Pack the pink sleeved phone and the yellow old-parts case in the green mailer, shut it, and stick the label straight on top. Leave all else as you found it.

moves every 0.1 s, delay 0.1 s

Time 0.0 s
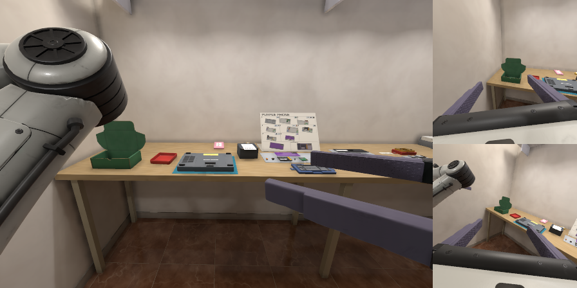C517 R527526305433515573574499568128e602585248 L375518334473518595595487529128e461496301 E522517

hold
R500498500 L500498500
R500492500e500492500 L500492500e500492500
R500485500e500485499 L500485500e500484500
R500479500e500479500 L500479499e500479500
R500475500e501475503 L500475500e501478499
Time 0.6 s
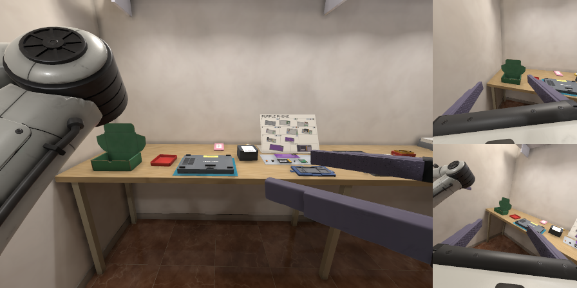C517 R527526305433515573574499568128e602586248 L375518335473517595595487529128e461497301 E522517

R500475500e501475503 L500475500e501478499
R500479500e500479501 L500479500e500480500
R500480500e500481500 L500481500e500480500
R500480500e500481499 L500481500e500480500
R500479500e500480500 L500479500e500480500
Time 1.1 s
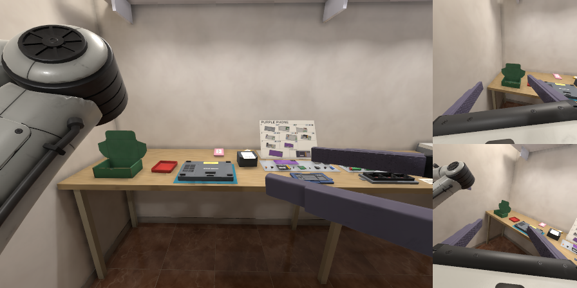C517 R527524305433515573574499568128e602584249 L375517334473518595595487530128e461497300 E522517

R500480500e500480500 L500479500e500480500
R500481500e500481499 L500481500e500480500
R500481500e500481499 L500481500e500480501
R500482500e500483498 L500483500e499480501
R500487500e499487496 L500488500e498482502
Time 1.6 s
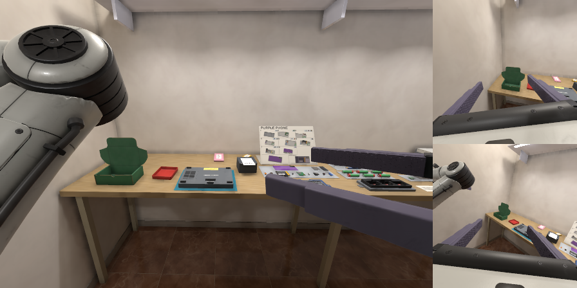C517 R527524305433515573574499568128e602584249 L375517334473518595595488530128e461497300 E522517

L500494500
hold
hold
hold
hold
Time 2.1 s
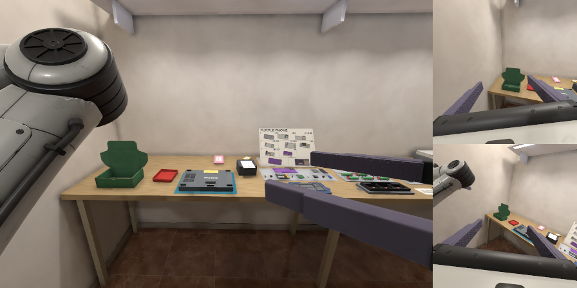C517 R527526305433515573574499568128e602585248 L375518334473518595595487530128e461496301 E522517

R509503501499502499480 L497510494495498498460
R519507503497505497500 L494522487489495496460
R533514504494509496500 L491537477482492494460
R545520506492512494500 L489549469476489492500
R554523505490514494500 L488555462472487491460
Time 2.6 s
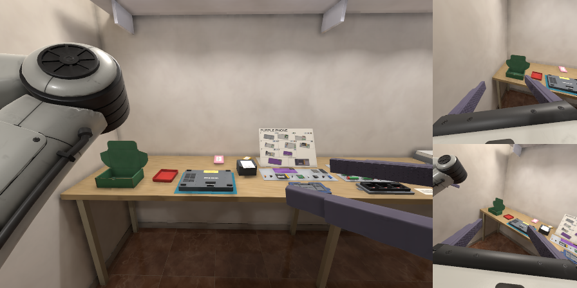C517 R538531307442522578580499560119e606584244 L372531327467538586591488540101e460499303 E522517

R558524504489515494500e520494476 L488555456470485491460
R559525503488516494500e518494476 L491549447470483491460
R560524501488517495500e517493476 L494540440469481491460
R560524498488517496500 L498530433469479492469
R560524497488516497500 L501520429470478494500
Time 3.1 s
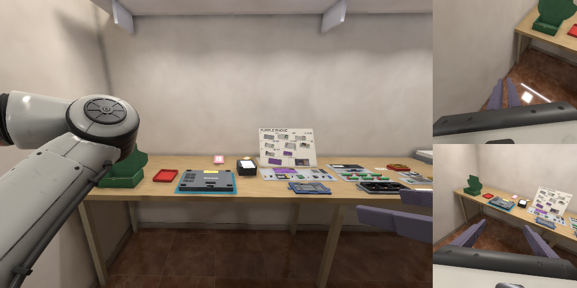C517 R570544308469544584594500534108e617581230 L367557299457581539572505569002e457513313 E522517

R560523495488516498500 L506510428471477496500
R559523493488517499500e514488471 L511502429471476497500
R559523491488518499500e515485468 L517491431471474498500
R559523489488517500500 L522481434472473499500
R558523488489517501500 L528473439473473501500
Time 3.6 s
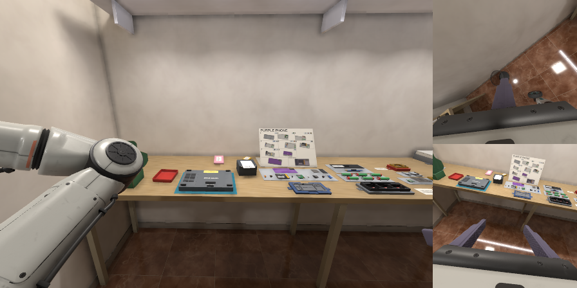C517 R603557304496563577600502503108e624576214 L373558260460587472537544582000e452532321 E522517

R557523487490518501500 L532467445473473502500
R557523485490518501500 L537462455474473504500e479543503
R556522483490518501500 L542458464474473505500
R556523482491518501500 L546455474475473506500
R556523481493518501500e501497487 L548454481476473507500
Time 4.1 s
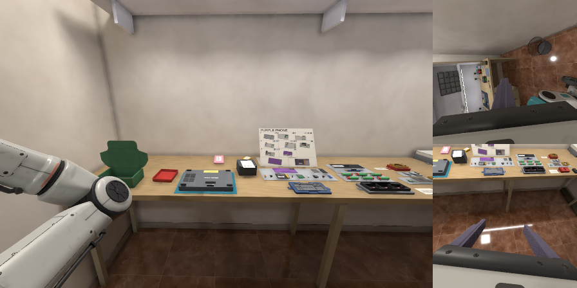C517 R634569296517577562595503470108e627572204 L393537235483558420495581559000e442552323 E522517

R555522480493518502500e500499490 L550456490477473508500
R554522479494518502500 L551458500477473509500
R553522477495518501500 L552463513478474510500
R552522476495518500500 L552468523479475511500e472530485
R552522476496518500500 L552472529480476511500e472526484
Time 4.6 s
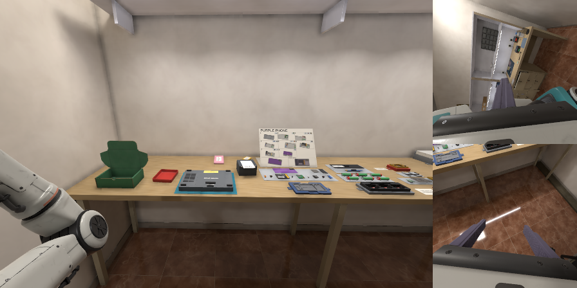C517 R664582285532584544580501440108e628570197 L421515235521519404461592510000e429570318 E522517

R552521475497518500500 L551476533481476511500
R552521474499518500500 L550483538482476512500
R551520474500517499500 L549491543482476513500
R547518476501516498500e499503499 L546500548483477513500
R541515479501514498500 L544507552484478513500
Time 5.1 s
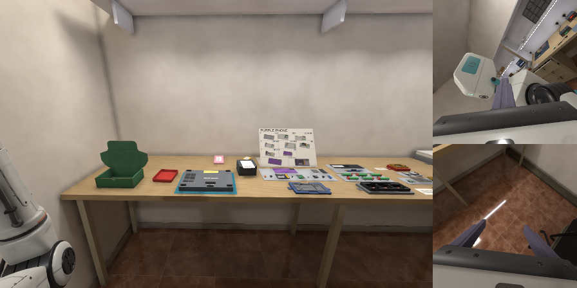C517 R693593270543586528556499417108e628569194 L448505255559497419448575459000e415582309 E522517

R530511485502511498500 L544513553485478513500
R519506491502507498500 L543517552486478514500
R509503496 L541522551487479514500
L539529551487479514500
L535536550488479515500
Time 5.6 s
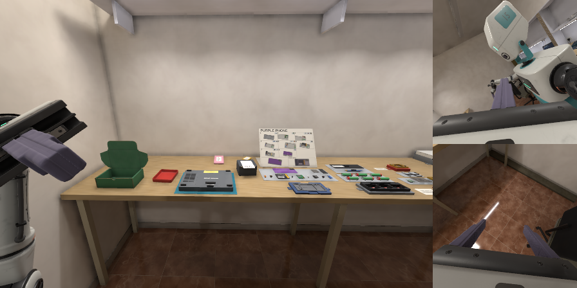C517 R704598264549584524544500410108e628570194 L472515284586497450456546423000e406588300 E522517

L530542547489480515500e480504481
L527546545490481515500e481503481
L525549544491482515500
L520551542491482515500
R500500500 L515554540492482516500
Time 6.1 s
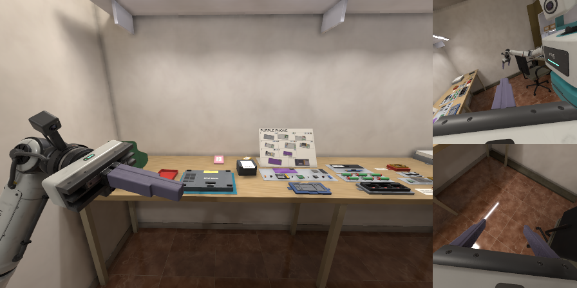C517 R704598265549584524544500410108e628570194 L487539309597516481479518404000e397591291 E522517

L508557536493483516500
L502559533494483516500
L496560530495484517500
L492560528495485517500
L491557525495486515500
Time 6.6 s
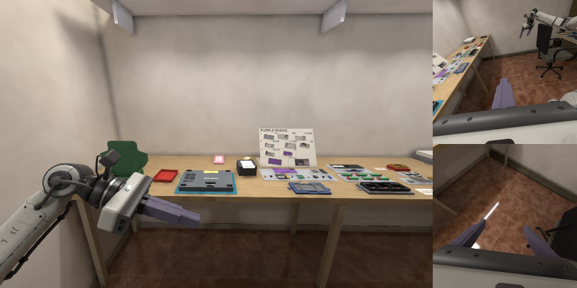C517 R704598265549584524544500410108e628570194 L489571328589544507506503400000e389589283 E522517

L491551522496488514500
L493538517497491511500
L496525511498494507500e500500501
L498512505499496503500
L500503501500498501500
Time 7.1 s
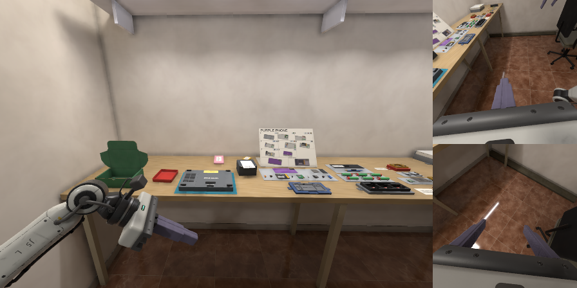C517 R704598265549584524544500410108e628570194 L486592337577561518523499403000e386587280 E522517

L500500500
hold
B501500501
L500499500 B505500508
B512500521
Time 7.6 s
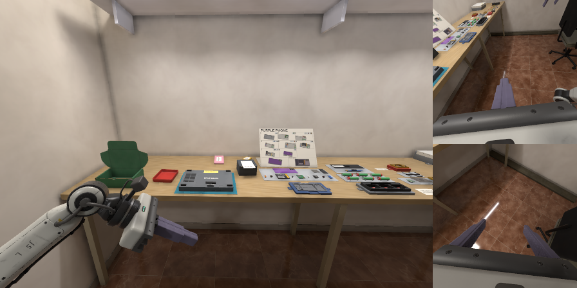C517 R704598265549584524544500410108e628570194 L486593338577561519524500403000e386587280 E522517

R500501502 B522501536
L499501501 B530501549
R499500503 B536502559
B541502567
R500500501 B543503571
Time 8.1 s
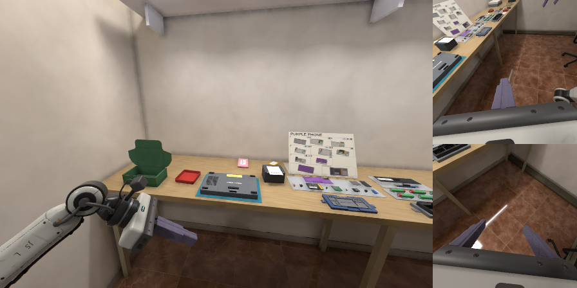C517 R704598265549584524544500410108e626570189 L485592338577561519524500403000e386587281 E522517

B543503571
L499500500 B541503567
R499498500 B537502561
B531502552
R500499499 L501500499 B524501540
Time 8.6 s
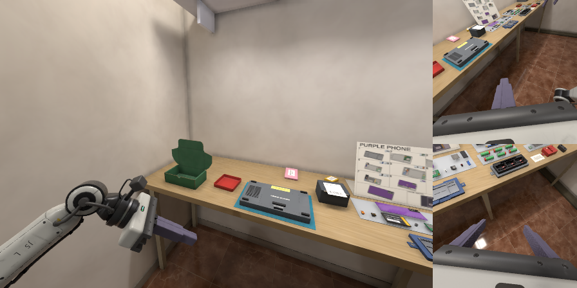C517 R704598265549584524544500410108e627570190 L485592337577561519524500403000e386587280 E522517

R500499498 B515500526
R501500497 L501499499 B506500512
R501500496 L501499499 B505500505
B511500507
B521500515
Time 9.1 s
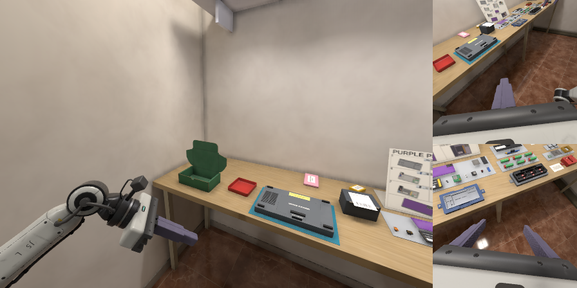C517 R705597264549584524544500410108e628570194 L486592338577561519524500403000e386587281 E522517

B531501523
R500500503 B539501530
B546502535
B553502540
L499500501 B559502544
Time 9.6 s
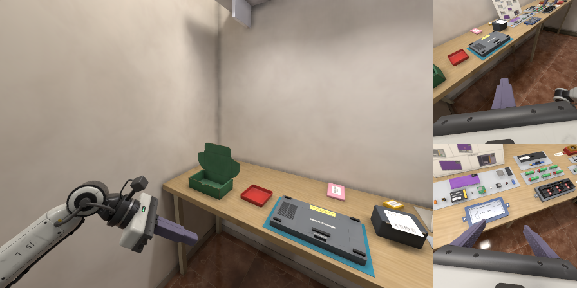C517 R704598265549584524544500410108e627570190 L486592338577561519524500403000e386587279 E522517

B563502547
R499500501 B565503550
B567504552
B569504552
L500501500 B568503552
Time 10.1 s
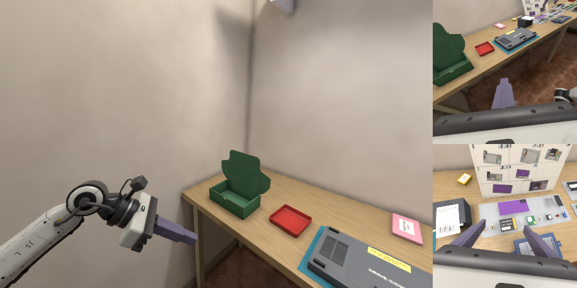C517 R704598265549584524544500410108e626570188 L486592338577561519524500403000e386587279 E522517

B566503551
B563503548
R500499500 B560503545
B555502541
B548501537
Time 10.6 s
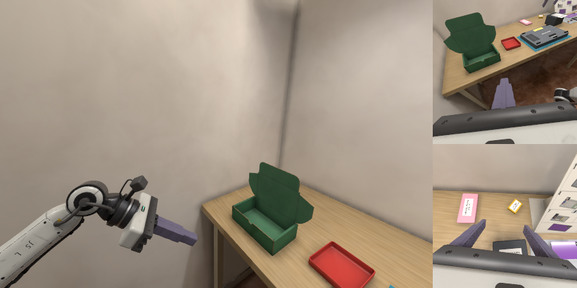C517 R704598265549584524544500410108e626570189 L486593337577561519524500403000e385587279 E522517

B540501531
R500499498 L500499499 B533501525
B525501519
B515500512
R500499498 L500499499 B506500505
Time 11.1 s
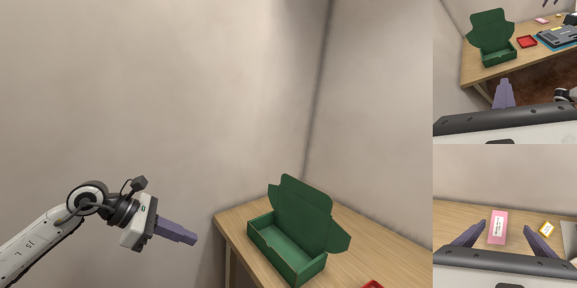C517 R704598265549584524544500410108e627570193 L486593337577561519524500403000e386587279 E522517

hold
hold
hold
hold
E493504
E471519
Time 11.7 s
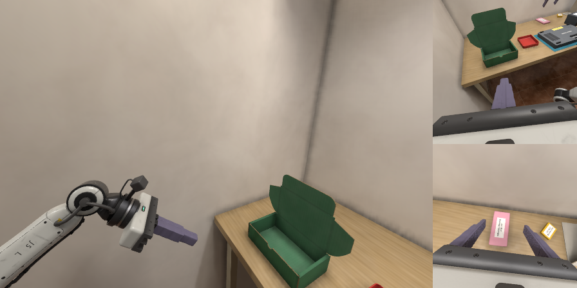C517 R704598264549584524544500410108e628570194 L486592337577561519524500403000e386587280 E522517

E439540
E406562
E384577
E377581
E389573
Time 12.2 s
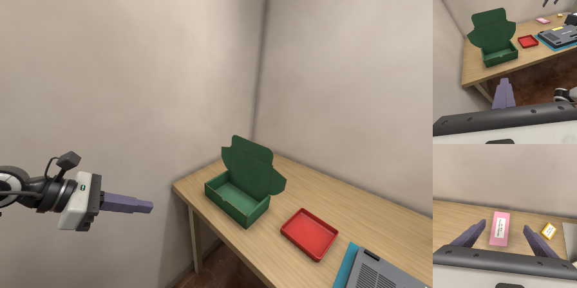C530 R680592333538584539572500431108e632565240 L449587327566561544555500417000e374582239 E503530

E417554
hold
hold
hold
hold
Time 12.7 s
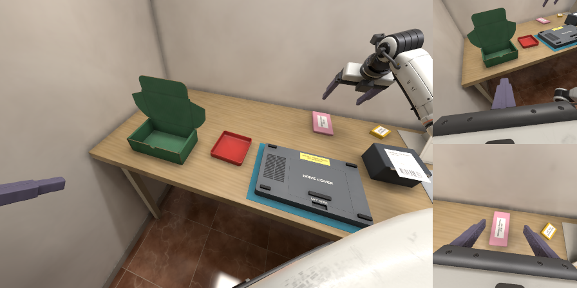C546 R621587400518584551594500466108e615559296 L413582300542561567585500447000e381576189 E478546

hold
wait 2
R499513502502500499500
R497527504503500499500
R496538505505500499500
R496540506506499498500
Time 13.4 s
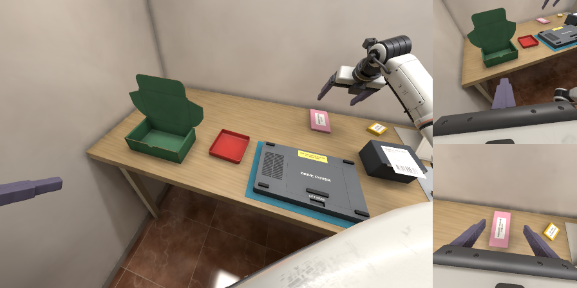C546 R619592402519582553594500467108e615561295 L412581299541561567585500448000e381576188 E478546

R497535505505499498500
R497525504503500499500
R498513502
hold
hold
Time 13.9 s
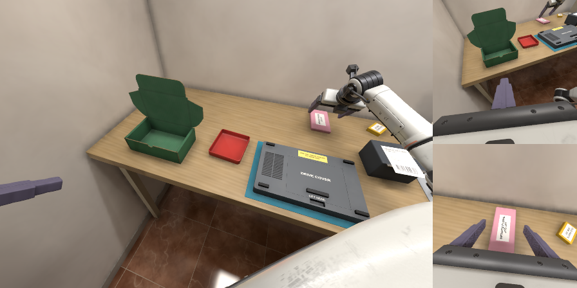C546 R617608404520578559595500467108e615568291 L412581299541561567585500448000e381576188 E478546

hold
R500500500
R501506502
R502517505
R502523507500499500484
R502522506
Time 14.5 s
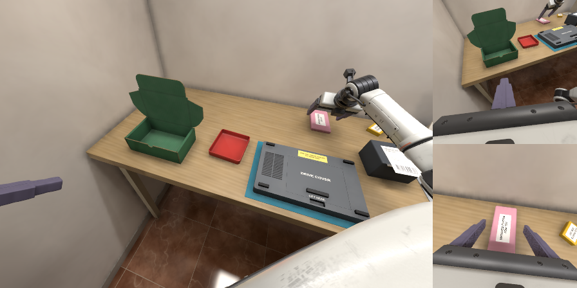C546 R618613405520578559595500468108e614569291 L412581299541561567585500448000e381576188 E478546

R501516504
hold
R500502500
hold
R500500500500500500483
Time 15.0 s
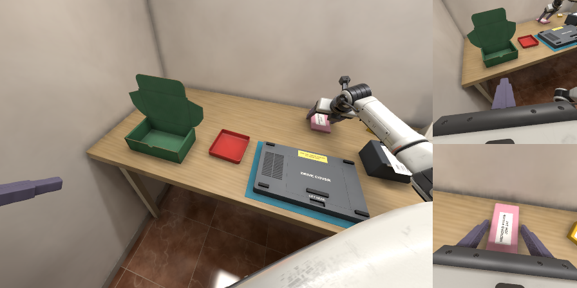C546 R618619407520578559595500468092e612571292 L412581299541561567585500448000e381576188 E478546

hold
hold
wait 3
R500485500500500500490
R500469499e503492502
R500455498
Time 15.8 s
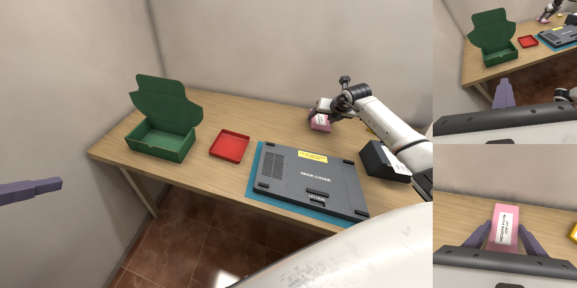C546 R618617406520578559595500468080e612571292 L412581299541561567585500448000e381576188 E478546

R496451496
R483456490501497500500
R469466483501493500500
R459482478500490499500
R452494476500489500500e507503488
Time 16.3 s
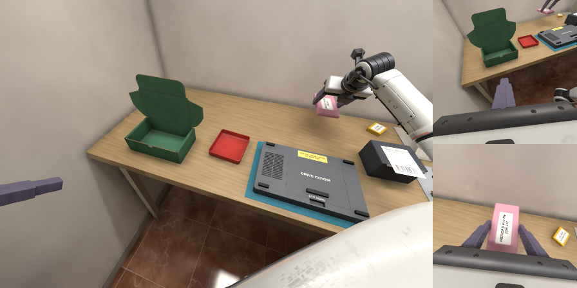C546 R611594402517577561596500473080e617564291 L412582299541561567585500448000e381576188 E478546

R449501475500488500500
R450501473500488500500
R450500471500488500500
R451500470499488500500
R451500470499488501500
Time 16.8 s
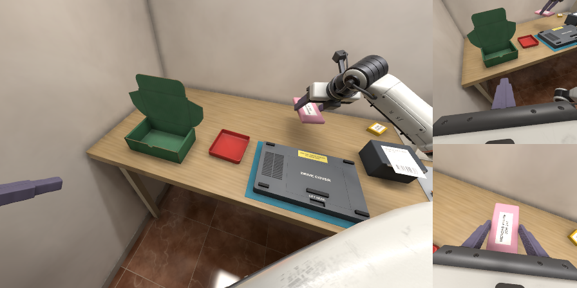C546 R585592388505577564600499494079e620565285 L412581299541561567585500448000e381576188 E478546

R451500469500488501500
R451500468500488500500
R451500469500488500500e493508504
R451500470500488500500
R451500470500488500500
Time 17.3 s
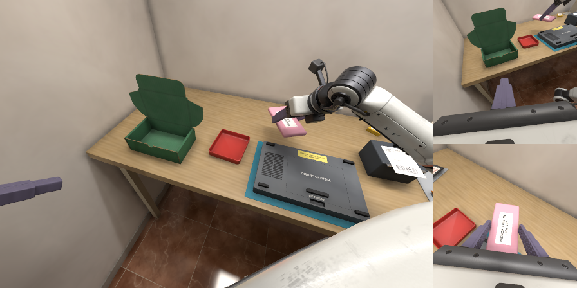C546 R558592370491577563599498516079e619568284 L412581299541561567585500448000e381576188 E478546

R451499471500488501500
R450499472499488501500
R449500473499487500500
R448500475500487500500
R447500478500486500500
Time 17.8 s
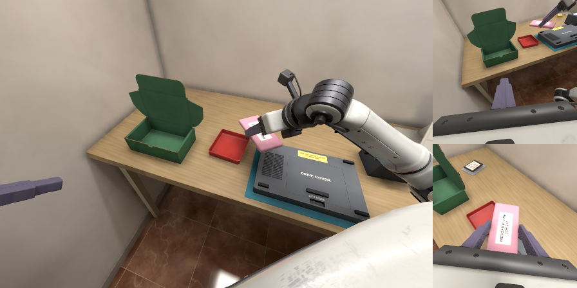C546 R531592354477577559593498538079e610574292 L412582299541561567585500448000e381576188 E478546

R446500481500486500500
R445501485500486500500
R444501489500486500500
R444502495500486501500
R443502501500486501500
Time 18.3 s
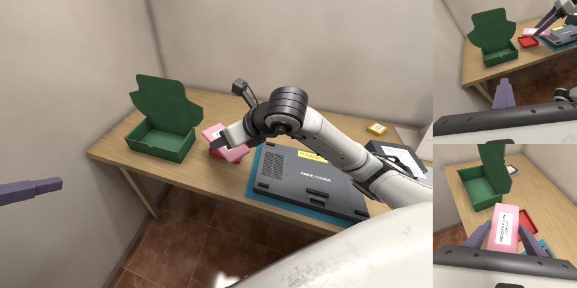C546 R502593345464578552580497560079e589582304 L412581299541562567585500448000e381576188 E478546

R445503508501486501500
R446503514501487501500e462501511
R449504520500487500500
R452504525500488500500
R456504529501489501500
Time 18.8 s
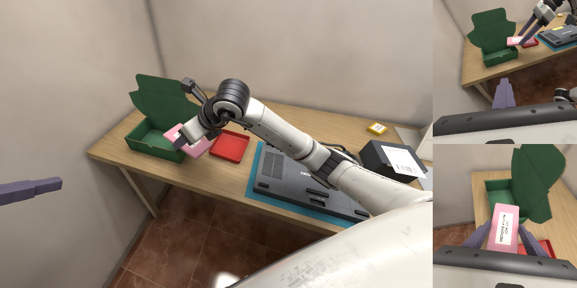C546 R472595350452578541562497579079e567582311 L412581299541561567585500448000e381576188 E478546

R460504531501490501500
R468503526500492501500
R478502520500495501500
R490501511
hold
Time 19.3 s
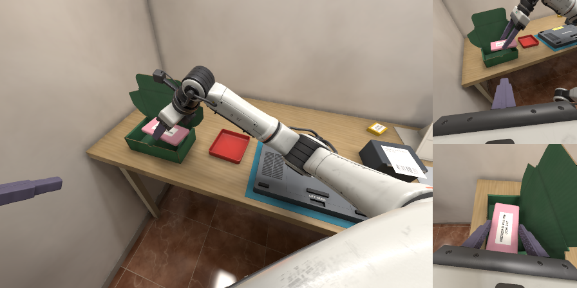C546 R452597363446578532547497588079e552575316 L412581299541561567585500448000e381576188 E478546

hold
R501500501500500501500
hold
hold
R494508505
